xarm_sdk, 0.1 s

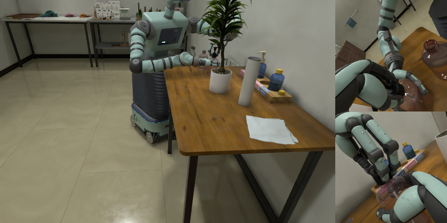R 585 48 802, 2 98 -21, 100 -1 2, 34, tips 15 17 102, 17 64 103, 5 63 105. L 587 27 857, 0 1 -100, 33 95 1, 22, tips 11 -22 104, 20 -56 106, 6 -57 105. Base. Camera 1457 -945 1180, -70 51 -49, 58 82 2
right.set_servo_cartesian([585.3, 47.8, 802.4, 175.7, -78.0, 93.4])
right.set_gripper_position(361)
right.move_thumb(15.0, 16.8, 102.5)
right.move_index(16.9, 64.4, 103.5)
right.move_middle(4.7, 62.8, 105.1)
left.set_servo_cartesian([586.6, 26.6, 856.7, 179.6, 0.1, 160.9])
left.set_gripper_position(233)
left.move_thumb(11.4, -21.9, 104.3)
left.move_index(20.5, -55.9, 105.5)
left.move_middle(5.7, -57.5, 104.8)
base.move(0.0, 0.0, 0.0)

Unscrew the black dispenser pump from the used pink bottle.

right.set_servo_cartesian([586.0, 47.8, 795.8, 179.0, -78.0, 89.9])
right.set_gripper_position(208)
right.move_thumb(18.1, 58.9, 83.2)
right.move_index(16.6, 35.2, 95.3)
right.move_middle(4.3, 46.9, 99.2)
left.set_servo_cartesian([587.8, 27.3, 856.1, 180.1, 0.0, 187.9])
left.set_gripper_position(77)
left.move_thumb(14.4, -36.9, 100.3)
left.move_index(19.2, -48.6, 103.7)
left.move_middle(4.8, -50.9, 102.9)
base.move(0.0, 0.1, 0.0)
